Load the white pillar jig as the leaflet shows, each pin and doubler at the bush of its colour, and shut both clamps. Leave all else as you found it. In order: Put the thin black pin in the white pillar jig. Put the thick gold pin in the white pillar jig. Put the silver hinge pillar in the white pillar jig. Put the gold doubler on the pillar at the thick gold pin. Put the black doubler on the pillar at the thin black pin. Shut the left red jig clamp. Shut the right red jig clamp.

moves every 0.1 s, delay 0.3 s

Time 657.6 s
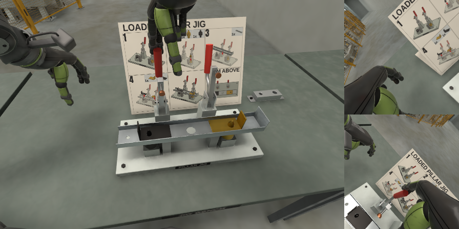C547 R498542327505599489461513591096t515488623i525609623m506607625r490540566l479539560e576499282 L436570341500600500499500400077t515499624i524407625m506407626r490460566l479461560e375540273 E511547

R506508465e509492487
R505511469
R505512473
R504512478
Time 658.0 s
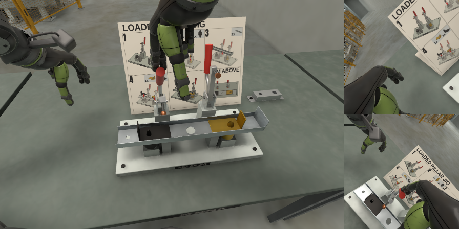C547 R500544312506599488461513591096t515488623i524605625m506606625r490540566l479539560e582496276 L436570341500600500499500400077t515499624i524407625m506407626r490460566l479461560e374540273 E511547

R503513482i499498500
R503512485i499499500
R503512488i499500500
R503511489i500501500
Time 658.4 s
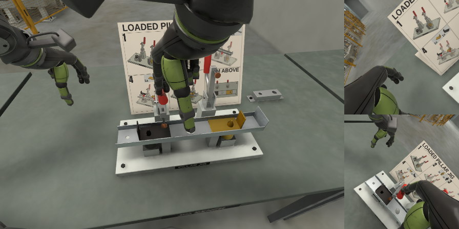C547 R501550302506599488461513591096t515488623i523603625m506606625r490540566l479539560e585495273 L435570341500600500499500400077t515499624i524407625m506407626r490460566l479461560e374540273 E511547

R503512489i500501500
R502511490i500501499
R502509492i501502499
R502506494
